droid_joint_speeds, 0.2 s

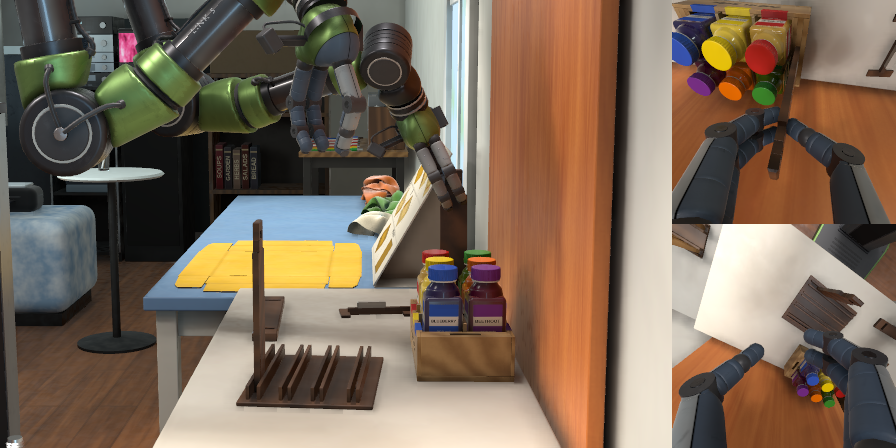R joints -5 1 134 -36 -108 -140, 438 -251 332, 0 1 -100, -57 82 0, 41, tips 0 -30 145, 12 28 147, -12 29 146. L joints -20 13 95 -38 -94 -70, 613 103 219, 43 -15 -89, 6 99 -14, 1, tips 0 9 144, 12 -10 146, -12 -10 146. Torso joints 773. Base. Camera 475 -1487 425, -2 99 -15, 100 2 0

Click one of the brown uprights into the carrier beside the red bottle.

[0.00, 0.00, 0.00, 0.00, 0.00, 0.00, 0.67, 0.000, 0.000, 0.000, 0.000, 0.000, 0.000, 0.000, 0.000, 0.000, -0.03, 0.03, -0.11, -0.03, 0.02, 0.04, 1.00, 0.000, 0.000, 0.000, 0.000, 0.000, 0.000, 0.000, 0.000, 0.000, 0.000, 0.000, 0.000, 0.00]
